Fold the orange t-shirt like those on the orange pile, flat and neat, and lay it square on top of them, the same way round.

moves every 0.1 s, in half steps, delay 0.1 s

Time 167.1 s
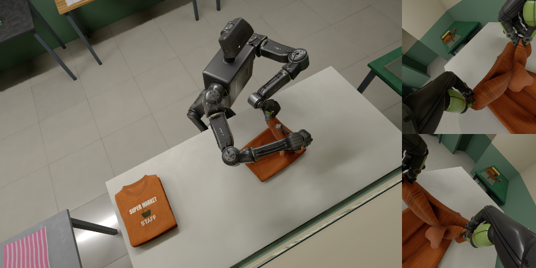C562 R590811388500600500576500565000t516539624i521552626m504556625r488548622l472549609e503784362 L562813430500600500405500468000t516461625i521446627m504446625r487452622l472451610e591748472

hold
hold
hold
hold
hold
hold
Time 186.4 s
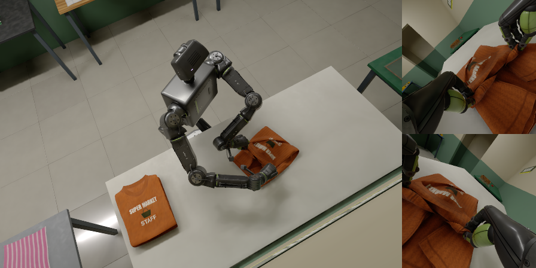C562 R556856364519597517574474563000t516539624i521552626m504555625r488548622l472549609e457812349 L525858403524597509409526466000t515461625i521446627m504446625r487452622l472451610e537787442

R517470509497498502500 L516466507499498503500e518466508
R518464511497500502500 L514466508e520468511
R518464511498498504500 L514464508498498504500e522472515
R520460511498498504500 L517458509498498504500e524468518
R521458513495498503500 L519458512498498504500e521466516
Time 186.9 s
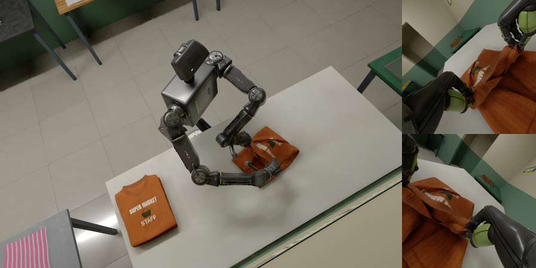C562 R561848366517597515573478564000t516539624i521552626m504555625r488548622l472549609e464806348 L529849405520598508409522464000t515461625i521446627m504446625r487452622l472451610e543779445

R521456513 L520456514500498504500e524468521
R521456513498500504500 L520456514499498505500e521468520
R522454515496498505500 L518454515498498504500e522464522
R523450516495498503500 L519452517498498504500
R521454520496498505500 L520452518499498505500e520454526
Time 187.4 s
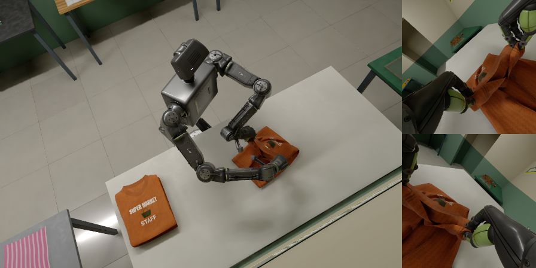C562 R567837369513598512573482566000t516539624i521552626m504555625r488548622l472549609e471799350 L534838408516598507409518463000t515461625i521446627m504446625r487452622l472451610e549770451

R522448522497498502500 L523450519498498504500e514436524
R523450524495498503500 L522454522498498504500e511432526
R522452522496498505500 L523454524500498504500e511438531
R523450524498498504500 L523452524500498504500e507438533
R520452523498498504500 L522454522499496505500e503436533
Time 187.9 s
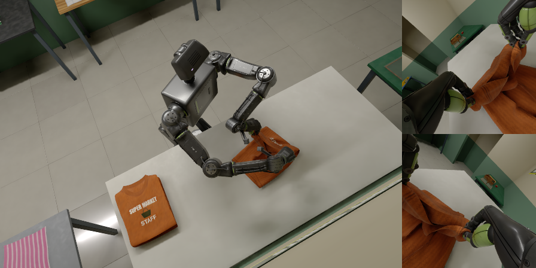C562 R573825374510599509572487568000t516539624i521552626m504555625r488548622l472549609e478791352 L540826412512599505409513461000t515461625i521446627m504446625r487452622l472451610e551756457

R518452519495498503500 L518456519e500440532
R517452518495500503500 L516456519498498504500e497444532
R514454517495500503500 L514456517499498505500
R513456515496500505500 L513456515499500505500
R512458514496500505500 L512458514497500506500
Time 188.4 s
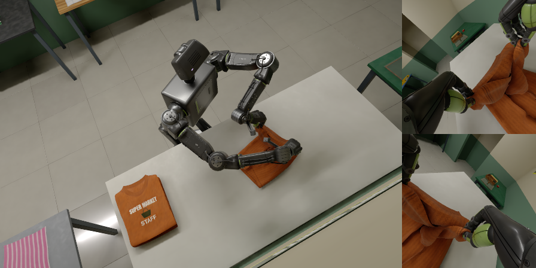C562 R578813379506600505571492569000t516539624i521552626m504555625r488548622l472549609e486782357 L545815417508600504409509459000t515461625i521446627m504446625r487452622l472451610e552741466

R511460512496500505500 L511462512497500506500
R508460509495500503500 L509464508499500505500e497470527
R505464509495500503500 L507466508499500505500e488460523
R504466507496500505500 L505466509498500504500e488464523
R504470507496500505500 L502472508498500504500e493474520
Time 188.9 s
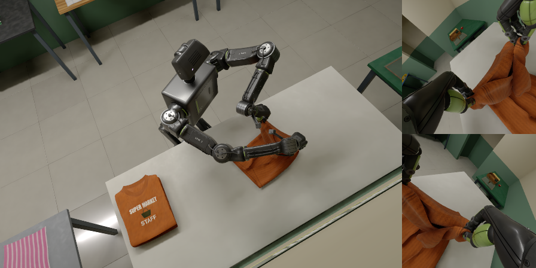C562 R581802382502600501572498570000t516539624i521552626m504555625r488548622l472549609e493772365 L548804419501600501409502459000t515461625i521446627m504446625r487452622l472451610e551731476

R501482506 L500484504e496486509
L501492502
hold
L497498499
hold
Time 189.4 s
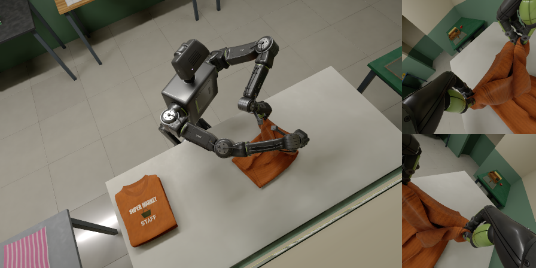C562 R582799383500600500571500570000t516539624i521552626m504555625r488548622l472549609e494770367 L549801420500600500409500459000t515461625i521446627m504446625r487452622l472451610e551729477

hold
hold
R496498500 L496498500
hold
hold
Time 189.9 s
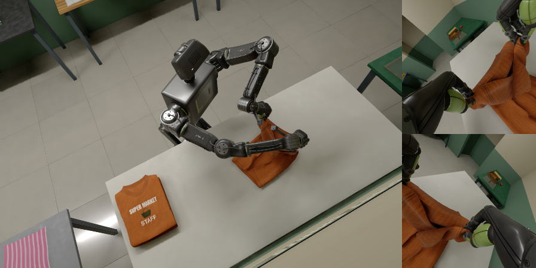C562 R582799382500600500572500570000t516539624i521552626m504555625r488548622l472549609e494770366 L548801420500600500409500459000t515461625i521446627m504446625r487452622l472451610e551729477

hold
L498498501
hold
hold
R489504497 L491504496
R482510492 L484512493
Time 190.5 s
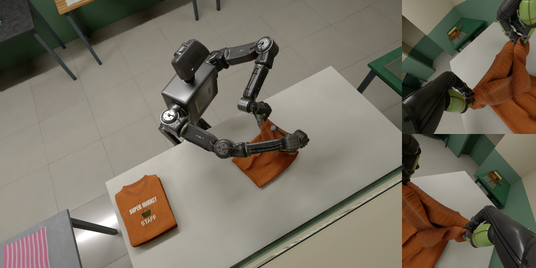C562 R582800382500600500571500570000t516539624i521552626m504555625r488548622l472549609e494770366 L548801420500600500409500459000t515461625i521446627m504446625r487452622l472451610e551729477

R479516487 L480516489500502500500
R479516487 L479518487
R479520487502500499500 L479518487500504500500
R476522486 L479520487
R475522485 L478524485498502501500
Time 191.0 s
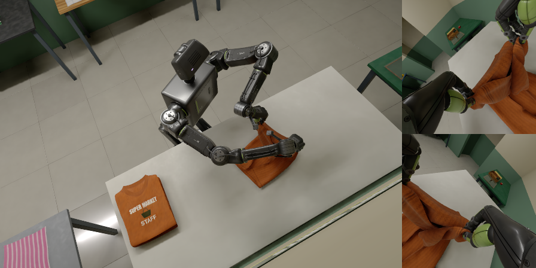C562 R576805378501600500572500570000t516539624i521552626m504555625r488548622l472549609e488776359 L543807416500600501408500461000t515461625i521446627m504446625r487452622l472451610e549732470

R475524485 L477524484
R475526485 L477526484
R474528483 L476528482
R475528480 L475528480
R475530480e477514481 L473530481
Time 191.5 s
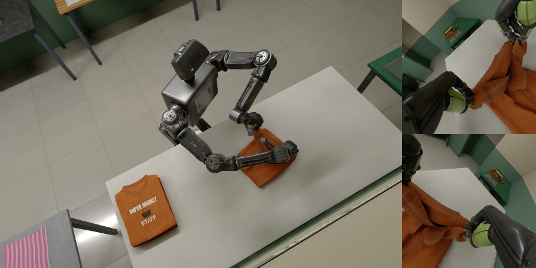C562 R571812374501600500572499570000t516539624i521552626m504555625r488548622l472549609e483781354 L538814411500600500408500461000t515461625i521446627m504446625r487452622l472451610e548736463

R473532481 L474532483
R473534481 L476534482e493534467
R474534483 L476534482e499546470
R474536483 L476534482e502558471
R477536484 L477536484e504564475
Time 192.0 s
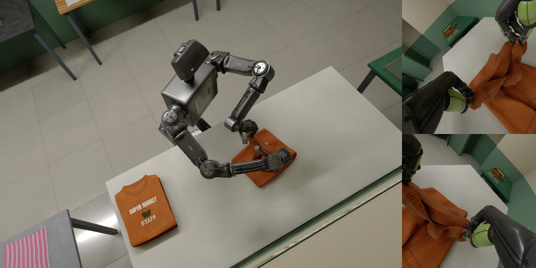C562 R564822368501600500572499570000t516539624i521552626m504555625r488548622l472549609e475787348 L531824406500600500408500461000t515461625i521446627m504446625r487452622l472451610e545744454

R477538484501500502500 L478538483e499562475
R479538487 L479538484e496560477
R479538487 L480538486e496560481
R481540488 L481538488e495562484
R482538489 L482538489e495566487
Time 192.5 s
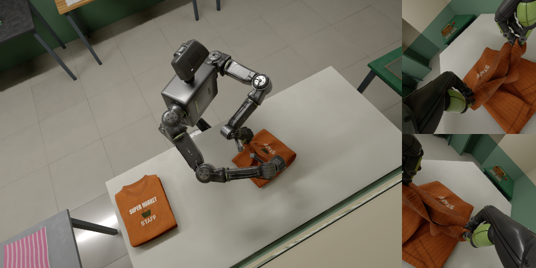C562 R558833363500600501572499570000t516539624i521552626m504555625r488548622l472549609e469793346 L525835401500600500408500461000t515461625i521446627m504446625r487452622l472451610e545760448

R483538491e492510498 L483538491498502501500e495562491
R486536492e488518500 L485538490e492558493
R486538492 L488536491e489558493
R487534494 L489534493e488558495
R490530494 L490530494e489550497
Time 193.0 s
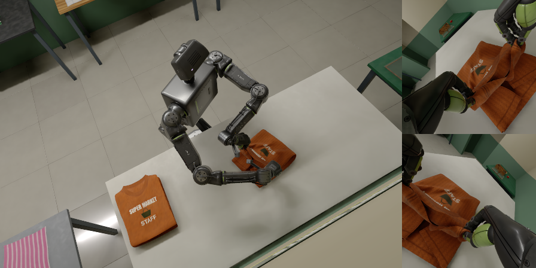C562 R554845359500600501572499570000t516539624i521552626m504555625r488548622l472549609e464798345 L521846397500600500408500462000t515461625i521446627m504446625r487452622l472451610e542780445

R488532495 L491532496e487552498
R489530497 L491528496497500499500e488546500
R494524497 L493526495e487544501
R494524497 L494524497e487538501
R493520500 L495520499e488530500
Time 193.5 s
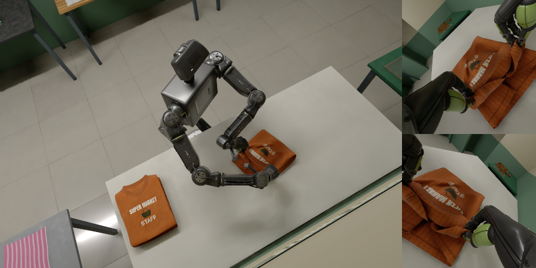C562 R552853357500600501572500570000t516539624i521552626m504555625r488548622l472549609e462802345 L519855395500600500407500462000t515461625i521446627m504446625r487452622l472451610e539792445

R496510500 L496510500
R498502501 L498504501
hold
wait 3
R500498504 L502496503
hold
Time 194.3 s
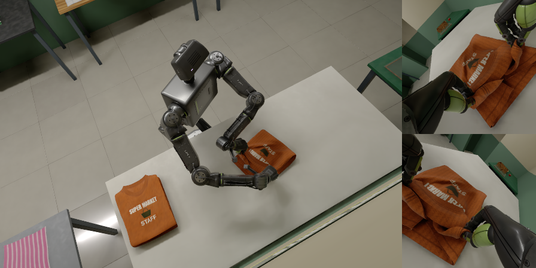C562 R552855357500600500572500570000t516539624i521552626m504555625r488548622l472549609e462803346 L519856395500600500407500462000t515461625i521446627m504446625r487452622l472451610e539794445

R500498504
hold
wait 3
R498496501t503527487i498484493m500495497r499502500l499503500 L498498501t503473487i499518492m500505497r500498500l500498500
R497498499t501509496i500503500m500505500r500507500l497511501 L496498500t501491495i500501498m500495499r500492500l498491501e493512500
R495498499t500487500i501515500m500512500r499526502l498520501 L495498499t500514500i500487500m500483501r500477501l498479501e494514501
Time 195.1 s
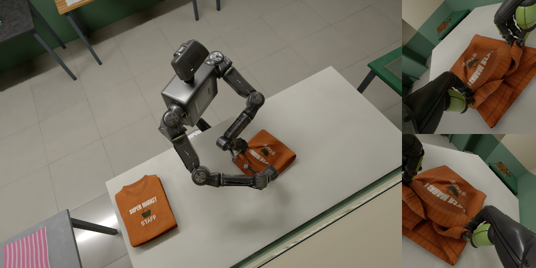C562 R552855357500600500572500570000t514540624i518553626m504556624r487549622l472551609e462803346 L519856395500600500407500462000t516460624i521445627m504445625r487451622l472450610e539794445

R495498499t501478501i503519500m500517501r499529501l500521500 L495498499t499523500i500482499m500486500r500476500l500478500e495508499
R495498499t500474501i502518499m500516500r500519499 L495500499t499525501i500483499m500485500r501483500
R495496499t500487500i501511499m500509500r501506498l501509499 L495498499t500512500i500489499r501491499l501492499
R495496499m500503500l502506499 L495498499t500503500m500495500l501494499
R495498499t500501500 L495498499t500499500i500499500r500498500
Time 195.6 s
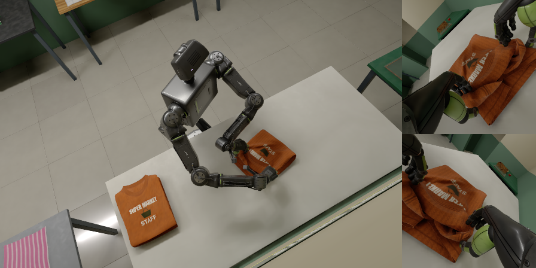C562 R551855356500600500572500570043t515517624i521575625m504576625r487576622l472576609e461802345 L518856394500600500407500462043t515483624i521425625m504425625r488424622l471425610e537796445

R495498499l501502500 L495498499
R495498499 L495498499
R495496499 L495498499
R495496499 L496498500
R495498499 L496498500
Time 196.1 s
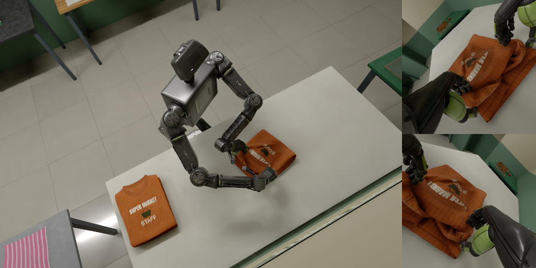C562 R550855355500600500572500570042t515518624i521576625m504575625r488576622l473578609e460802345 L516856393500600500407500462042t515482624i521425625m504425625r488424622l472422609e536796444

R493498500 L495498499
R495498499 L495498499
R495496499 L495498499
hold
hold
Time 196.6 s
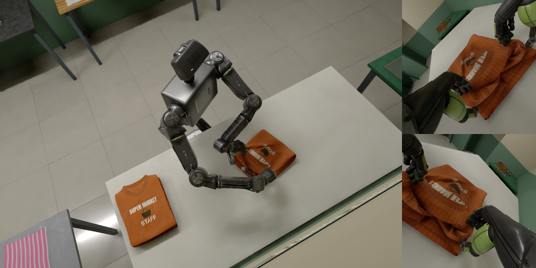C562 R548855354500600500572500570042t515518624i521576625m504575625r488576622l473578609e459803344 L515856392500600500407500462042t515482624i521425625m504425625r488424622l472422609e535796443

R499498503
hold
R499496503 L499494503
R502484503 L500482504e504482495
R503468505 L504468507e510466494
R507462508 L508460509e515460498
R510462513 L511462512500504500500e518464503
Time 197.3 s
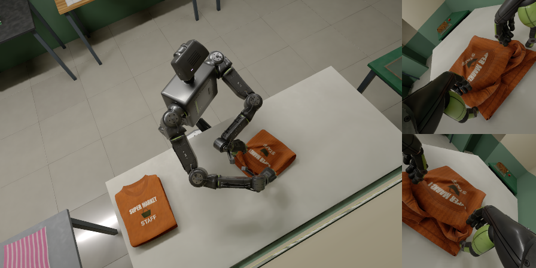C562 R549851354500600500572500570042t515518624i521576625m504575625r488576622l473578609e459801343 L516852392500600499407500462042t515482624i521425625m504425625r488424622l472422609e537790443

R514466520 L517466518500510500500e522472510
R517472525 L520472523500516500500e531476521
R523474531499502498500 L525476527500520500500e534476527
R525476539 L531480530502520499500e538478533
R527482542498502501500 L535484533502520499500e540486541
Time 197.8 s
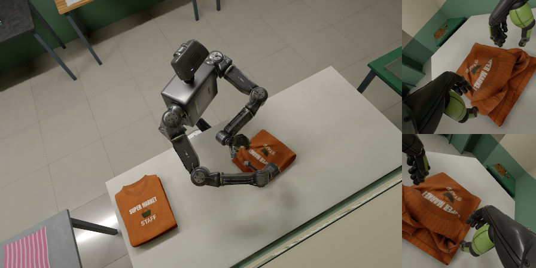C562 R554843360501600500572499569042t515518624i521576625m504575625r488576622l473578609e464798344 L521845397500600500403500474042t515482624i521425625m504425625r488424622l472422609e546783449

R527486542498502501500 L533488534500518500500e537480541
R526490541500502500500 L532492532500516500500e532468535
R523494535500502500500 L528494528500512500500e525458527
R513498522 L514496517501506502500e513472515
R503496510
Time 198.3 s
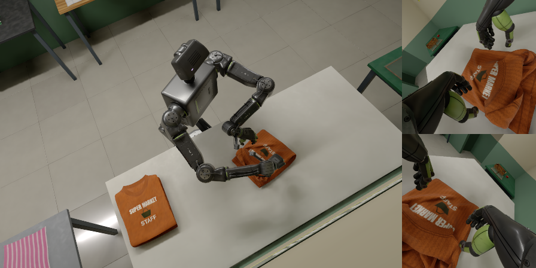C562 R560841370500600500573500568042t515518624i521576625m504575625r488576622l473578609e470797348 L530842405500600500401500488042t515482624i521425625m504425625r488424622l472422609e553776457

hold
hold
hold
hold
R499498503 Lt504498501i500496500m500499501
Lt528485499i501478499m500489502r499496501l500499500
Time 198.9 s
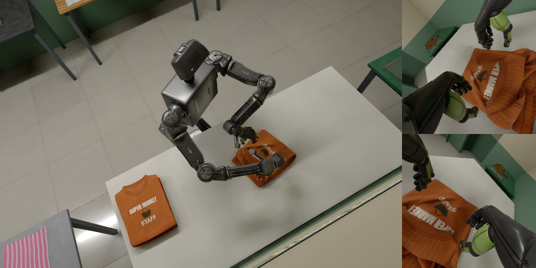C562 R561841370500600500573500568042t515518624i521576625m504575625r488576622l473578609e470797348 L530842405500600500401500488042t515482624i521425625m504425625r488424622l472422609e553776457

Lt548463486i503454490m500466503r499483501l497491499
L499498503t548444469i505446479m500437487r496451491l493477493
Lt521436456i504459476m500439477r496446483l491468486
Lt493447462i503477482m500465481r497459481l492468481
Lt485469476i501490490l495478483
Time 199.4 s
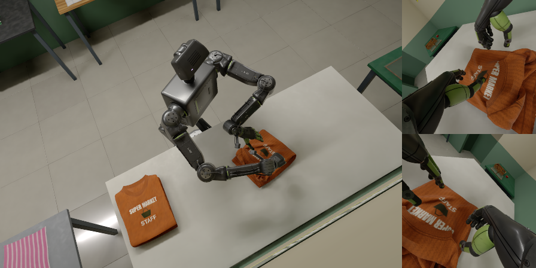C562 R561841370500600500573500568042t515518624i521576625m504575625r488576622l473578609e470797348 L530842405500600500401500488047t572427597i525367608m504364617r484379616l465400603e553776457

Lt491489492i500499499r500494495
Li499517511m500510506r500502501l499497496
Lt501502502i497541514m501532512r501520510l501508506
Lt503505505i497550505m501551506r503543510l504528513
Lt502504504i498540495m501547496r503551500l506541507
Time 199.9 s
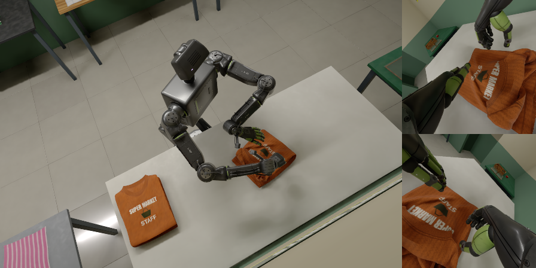C562 R561841370500600500573500568042t515518624i521576625m504575625r488576622l473578609e470797348 L530842405500600500401500488010t559398575i525378611m504366616r483368608l461380588e553776457

Lt504505503m500528493r502538491l506541497
hold
Li500503498m500504498
Ll501503499
Rt504502500i500504500m500501500
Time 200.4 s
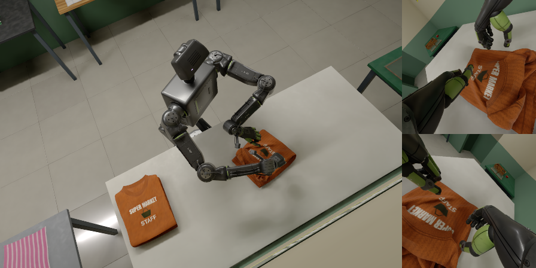C562 R561841370500600500573500568042t515518624i521576625m504575625r488576622l473578609e470797348 L530842405500600500401500488000t564404579i523419605m505415612r487422605l468430592e553776457

Rt529517498i501520499m500513503r500505501
Rt549538486i503542492m500539501r499516501l497508499
Rt547557468i505557476m500559489r496549491l493522494
Rt519564456m501559476r496553484l490536483
Rt491551462m501537478r497542481l491535477
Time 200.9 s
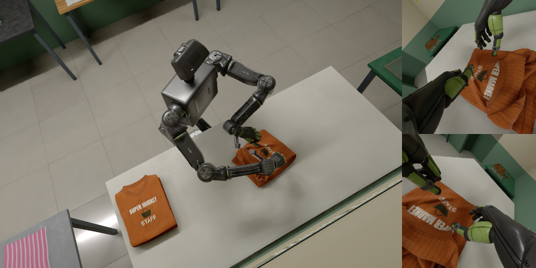C562 R561841370500600500573500568048t570563604i525628611m504625622r485610620l468594606e470797348 L530842405500600500401500488000t564404579i523419605m505415611r487422605l469431592e553776457

Rt485529478i501508492m501517486l495521484
Rt492510492i500501499m500504496l498508492
Rt499502499i499484509m500491507r500497502l500501499
Rt503497503i497460513m500467516r501480510l501492506
Rt504494505i497451505m500449510r503457509l504472512
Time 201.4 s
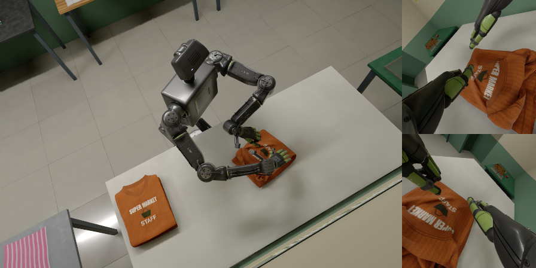C562 R561841370500600500573500568025t559602574i526636604m504649606r483638605l461621587e470797348 L530842405500600500401500488000t564404579i523419605m505415611r487422605l469431592e553776457

Rt505495504i498461495m500452500r503449499l506459506
Rt502497501m500469494r502462491l505462497
Rt502498500l503478494
Rt501499501i500497498m500493497l501490497
Rl501495498
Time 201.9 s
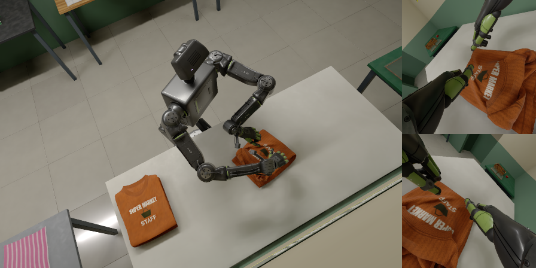C562 R561841370500600500573500568000t564597579i523582606m505587613r487579606l467572592e470797348 L530842405500600500401500488000t564404579i523419605m505415611r487422605l469431592e553776457

hold
hold
Rt501499500m500499500
hold
Rt500499500
R498502504t499500500 L499504503
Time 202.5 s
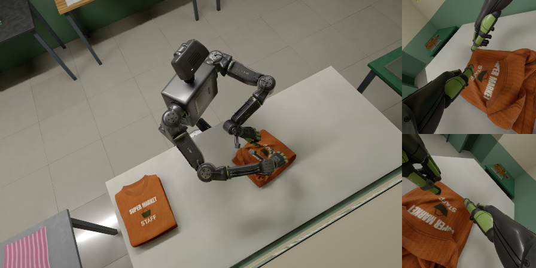C562 R561841370500600500573500568000t565595580i523581605m505584611r487578605l468569591e470797348 L530842405500600500401500488000t564404579i523419605m505415611r487422605l469431592e553776457

R496514505500502500500 L500514500
R497526506 L502524499
R495532507500502500500 L501532497
R495536507 L498536497499502498500
R492540507500502500500 L495540496
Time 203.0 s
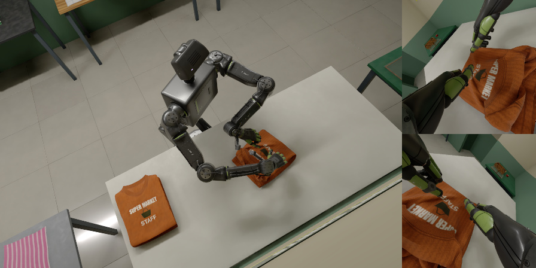C562 R560846371500600500574500567000t565595580i523581605m505584611r487578605l468569591e469800349 L531848404500600501401500488000t564404579i523419605m505415611r487422605l469431592e553779457

R493542508500504500500 L495542496
R495542507 L495542496
R496540505500502500500 L495540496e492518493
R494538501 L494538494
R493532500 L493532495
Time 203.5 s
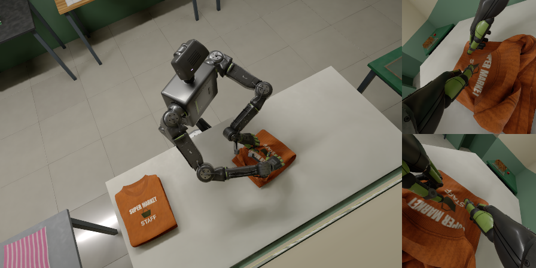C562 R559858372500600500576500565000t565595580i523581605m505584611r487578605l468569591e468805351 L530859403500600501401500489000t564404579i523419605m505415611r487422605l469431592e550786455

R494526497 L491528496498500501500
R494518497 L494520497e495524503
R496508500 Le498518504
hold
hold
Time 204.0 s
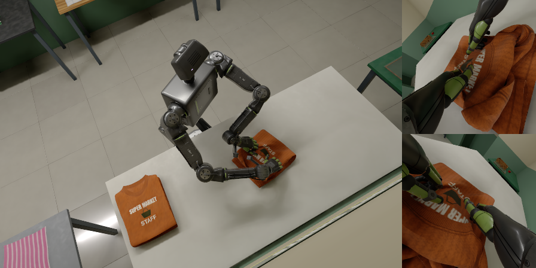C562 R558865371500600500576500565000t565595580i523581605m505584611r487578605l468569591e466808352 L528866401500600500401500489000t564404579i523419605m505415611r487422605l469431592e547791454

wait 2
R498498501 L497498502
R495498499 L495498499
R491498496500502500500 L491498496e494510497
R490496494 L490498494500502500500e492516498
R490498494 L491498496e496512500
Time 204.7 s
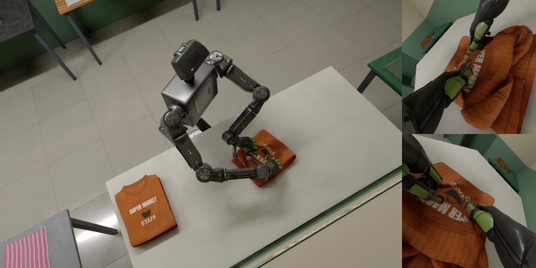C562 R557865370500600500576500565000t565595580i523581605m505584611r487578605l468569591e465808351 L527866400500600500401500489000t564404579i523419605m505415611r487422605l469431592e547792453

R490498494 L491498496e494510497
R490498494 L491498496e494510497
R490496494 L491498496e494510497
R491498496 L491498496500502500500e494510497
R493498495 L491498496e494510497
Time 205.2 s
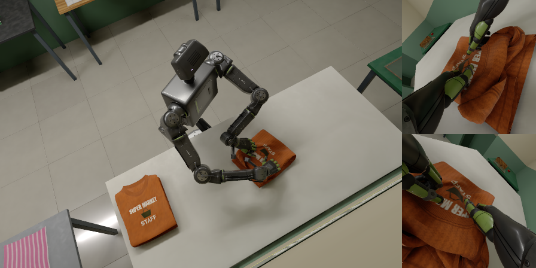C562 R554864368500600500577500564000t565595580i523581605m505584611r487578605l468569591e462808349 L525866399500600500400500490000t564404579i523419605m505415611r487422605l469431592e545796452

R492498493499502498500 L491498496e491512496
R490496494 L491498496e492512498
R490496494 L491498496499502498500e492512498
R491498496 L491498496
R491498496 L491498496
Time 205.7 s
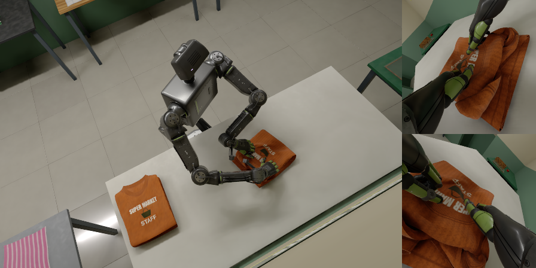C562 R552864365501600500577499564000t565595580i523581605m505584611r487578605l468569591e460808348 L522866397501600500400501492000t564404579i523419605m505415611r487422605l469431592e543798452

R491498496 L491498496e496508500
R490498494 L491498496498502501500e493512500
R490498494 L491498496e493512500
R490498494500502500500 L491498496e492510498
R491498496 L491498496e491510496
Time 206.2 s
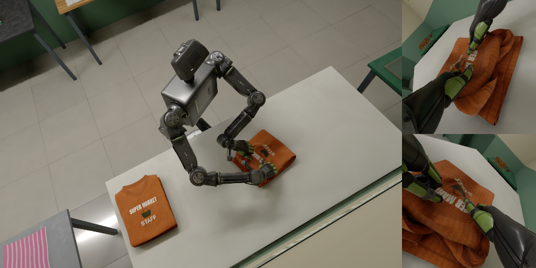C562 R550865364501600500577499564000t565595580i523581605m505584611r487578605l468569591e458808347 L520866395500600500400500493000t564404579i523419605m505415611r487422605l469431592e541800451

R491496496 L491498496e490510494
R490496494 L491498496500502500500e490510494
R492498493 L491498496e491508496
R492498493 L491498496e491508496
R491498496 L491498496e491508496
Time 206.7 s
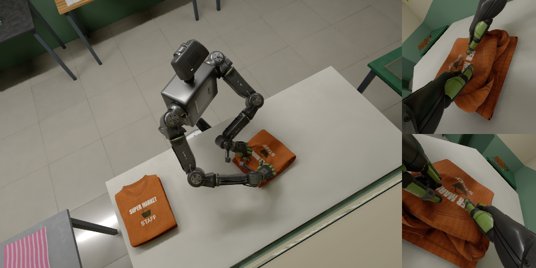C562 R547865361501600500578499563000t565595580i523581605m505584611r487578605l468569591e455808345 L518866393500600500400500493000t564404579i523419605m505415611r487422605l469431592e538803450

R491498496 L491498496500502500500e491508496
R490498494500502500500 L491498496e491508496
R490498494 L491498496e491510496
R490498494 L491498496e491508496
R490496494 L491496496e491508496
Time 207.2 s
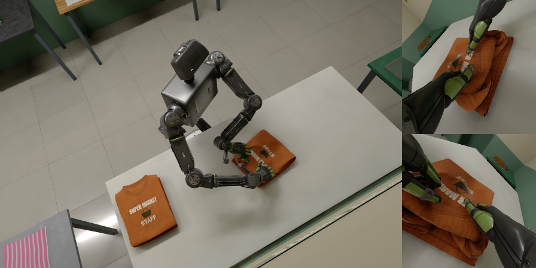C562 R545865359501600500578499562000t565595580i523581605m505584611r487578605l468569591e452808344 L515866392500600500400500494000t564404579i523419605m505415611r487422605l469431592e536806449

R490496494m500500499 L491496496500502500500e489508497
R491498496 L491498496e489508497
R493498495 L491498496e492506498
R490498494 L493498495e491508496
R491498496 L494498497499502498500e492508498
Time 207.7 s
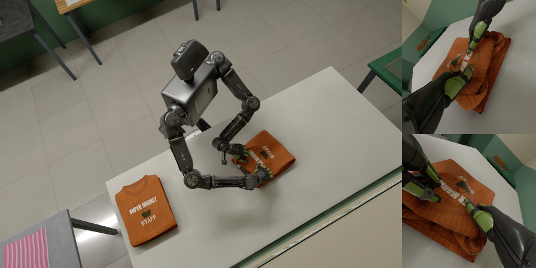C562 R543865357501600500578499562000t565595580i523581605m505584610r487578605l468569591e451808344 L513866390500600500400500495000t564404579i523419605m505415611r487422605l469431592e534807448

hold
Rm501500501 L497498502498500501500
R501498502498502501500
hold
R499496503500500500500
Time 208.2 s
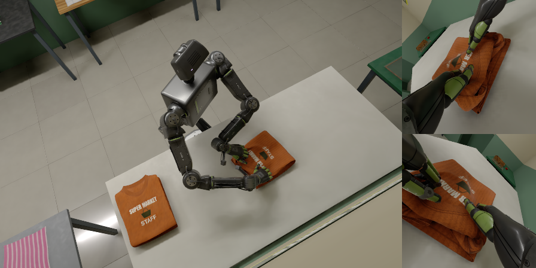C562 R542865356500600500579500562000t565595580i523581605m506584611r487578605l468569591e450808343 L512866389500600500400500496000t564404579i523419605m505415611r487422605l469431592e533808448

hold
Rm499500500
hold
Rm499499500
hold
hold
hold
hold
hold
Rm500500499
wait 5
Rm501499501
hold
hold
hold
R497492499 L496490500500504500500
R495486499 L492482498500506500500e496502498
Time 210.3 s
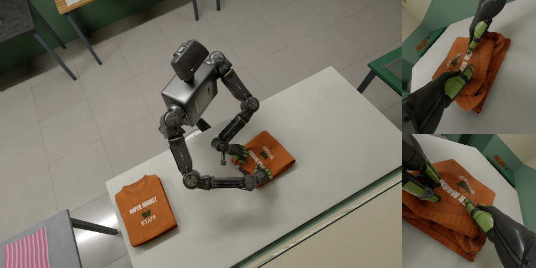C562 R542864356500600500579500562000t565595580i523581605m505584611r487578605l468569591e450808343 L512865389500600500400500497000t564404579i523419605m505415611r487422605l469431592e533808448

R491482496500502500500m499500500 L490478494500508500500e494504497
R490482494 L488480495500508500500e494504497
R490482494 L488482495500508500500e494498494
R490484494 L485486495500510500500
R486484492501502502500 L485486495500512500500
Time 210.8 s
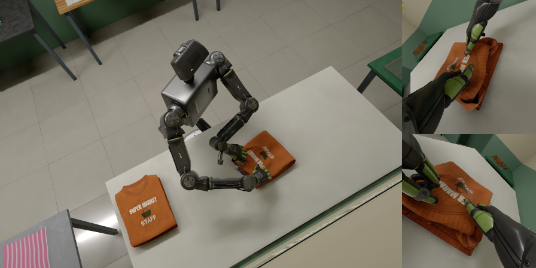C562 R539860354500600500579500561000t565595580i523581605m505584611r487578605l468569591e447806341 L509861387500600500400500505000t564404579i523419605m505415611r487422605l469431592e532808447

R485486490 L484488493499512498500
R481486488500502500500 L484490493500512500500
R480488486e482486489 L482492492500512500500
R478490485498502501500 L482494492500512500500
R479492484 L482498492500512500500e489506497
